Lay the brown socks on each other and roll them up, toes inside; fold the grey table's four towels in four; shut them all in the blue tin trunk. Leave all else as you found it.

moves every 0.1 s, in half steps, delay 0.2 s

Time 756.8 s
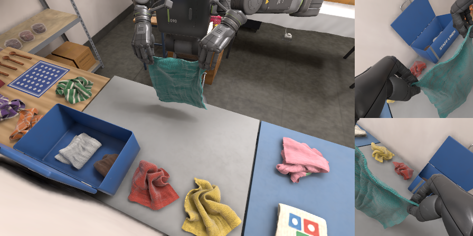C557 R471607396513598484484486402001t514536625i517552626m504551626r487547622l472549609e431516478 L521597377484598488570519569000t514461625i519448626m505449626r487452621l473451609e618567428

R489492509500504516500e505498503 L502526506500472497500
R492494507499502511500e500500500 L501518504500478497500
R494496505498502507500e495502497 L500512503500486497500
Re493502495
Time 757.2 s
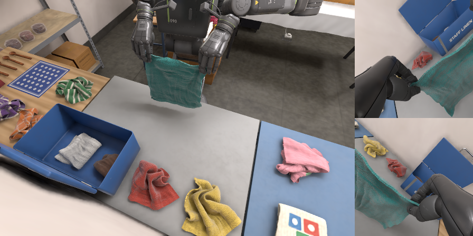C557 R469606398500599483483483403001t514536625i517552626m504551626r487547622l472549609e432516479 L522604378490598485553518583000t514461625i519448626m505449626r487452621l473451609e616565427

L497500503500498500500
hold
R498498501
L498498501
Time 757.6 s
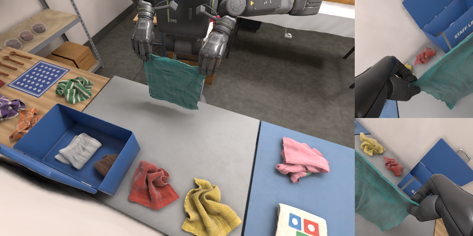C557 R468606398497598482482482403001t514536625i517552626m504551626r487547622l472549609e431516479 L522606378491598485550517585000t514461625i519448626m505449626r487452621l473451609e616565426

hold
hold
R496498501 L497498500
hold
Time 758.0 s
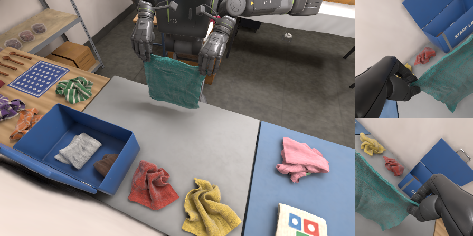C557 R468606398497598482482482403001t514536625i517552626m504551626r487547622l472549609e431516479 L522606378491598485550518585000t514461625i519448626m505449626r487452621l473451609e616565426

hold
L497498503
hold
hold
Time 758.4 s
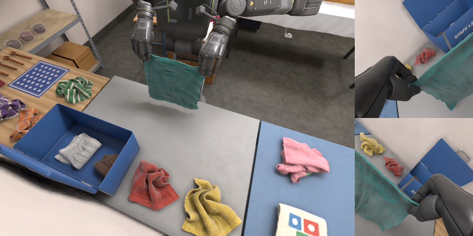C557 R468605398497598482482482403001t514536625i517552626m504551626r487547622l472549609e431516479 L522606378491598485550518585000t514461625i519448626m505449626r487452621l473451609e615565426

hold
hold
hold
hold
